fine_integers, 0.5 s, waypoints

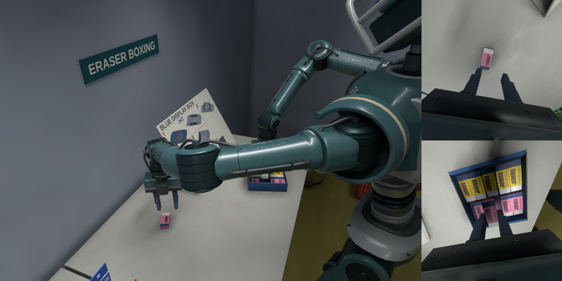R 395 6 67, 0 1 -100, -77 -64 0, 25. L 499 392 84, -3 0 -100, -68 -73 2, 44. Base. Camera -111 785 728, 62 -61 -50, -71 -70 -3
39515,614,6728,-28379,13277,141,2471,49937,39164,8434,29118,-11394,-438,4379,0,0,0

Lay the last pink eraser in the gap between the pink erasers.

39546,611,6721,-28371,13276,165,2099,51617,39370,5089,29138,-11774,-72,4379,-3,-14,1
